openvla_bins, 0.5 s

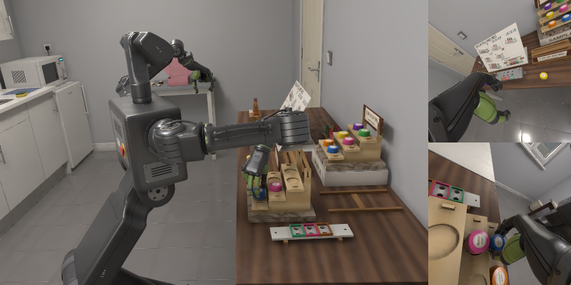R 155 166 1217, 6 93 36, -56 33 -76, 35, tips 15 19 124, 24 69 126, 6 69 125, -11 43 56, -22 42 51. L -48 -245 1632, 8 94 34, -90 21 -38, 56, tips 15 -12 124, 23 -82 126, 6 -82 125, -10 -40 66, -22 -39 60. Base. Camera 671, -7 -93 -35

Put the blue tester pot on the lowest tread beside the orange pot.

129 134 131 128 128 129 54 128 128 128 128 128 128 128 128 128 128 128 128 128 128 128 128 128 128 128 128 128 148 128 128 128 128 128 128 128 128 128 128 128 128 128 128 128 128 128 128
